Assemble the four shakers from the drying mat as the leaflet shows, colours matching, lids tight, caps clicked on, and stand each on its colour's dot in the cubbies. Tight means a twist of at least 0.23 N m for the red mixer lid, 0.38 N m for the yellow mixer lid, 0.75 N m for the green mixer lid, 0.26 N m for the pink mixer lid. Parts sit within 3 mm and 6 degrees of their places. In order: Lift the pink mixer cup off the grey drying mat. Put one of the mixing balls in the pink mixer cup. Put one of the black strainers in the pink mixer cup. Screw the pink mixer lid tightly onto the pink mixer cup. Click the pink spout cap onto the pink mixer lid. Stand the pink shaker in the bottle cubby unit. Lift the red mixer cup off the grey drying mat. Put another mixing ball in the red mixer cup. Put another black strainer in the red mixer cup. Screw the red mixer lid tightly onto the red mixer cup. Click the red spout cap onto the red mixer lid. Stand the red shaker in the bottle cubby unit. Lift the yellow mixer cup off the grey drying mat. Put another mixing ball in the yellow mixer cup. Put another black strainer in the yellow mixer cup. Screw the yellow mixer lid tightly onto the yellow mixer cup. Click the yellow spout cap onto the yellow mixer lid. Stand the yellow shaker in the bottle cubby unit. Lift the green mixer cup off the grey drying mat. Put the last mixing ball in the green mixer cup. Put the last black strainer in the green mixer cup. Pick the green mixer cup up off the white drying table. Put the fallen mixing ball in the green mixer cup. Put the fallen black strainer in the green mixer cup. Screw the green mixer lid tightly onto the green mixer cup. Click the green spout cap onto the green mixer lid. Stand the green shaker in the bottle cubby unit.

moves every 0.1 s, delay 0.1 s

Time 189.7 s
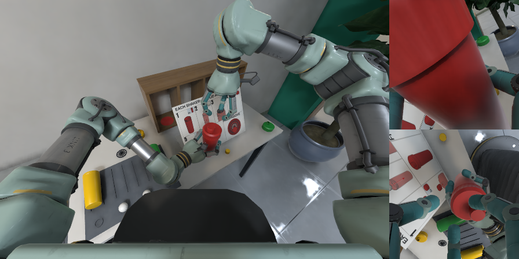C548 R516573342499600499456499410044t500470646i526515647m474515646e581533322 L513610341570513570571500430042t500536646i520485644m477485645e420564326 E500548

L438498508501488499500e428528465
L430498508502487499500e431519462
L428498508502487498500e435512459
L429498510502486498500e439508457
L430497513502486498500e446500459
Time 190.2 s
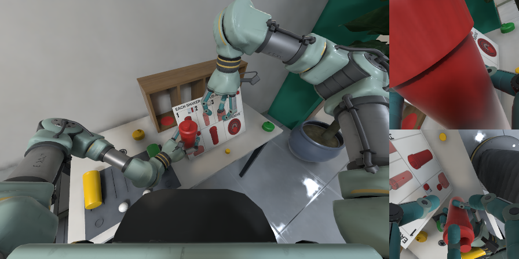C548 R516573342499600499456499410044t500470646i526515647m474515646e581533322 L485609345556511582583499444042t500536646i520485644m477485645e390574310 E500548

L433494520502484499500
L437491527502483499500
L443488537502481499500
L449487544502480499500
L455490550502480499500
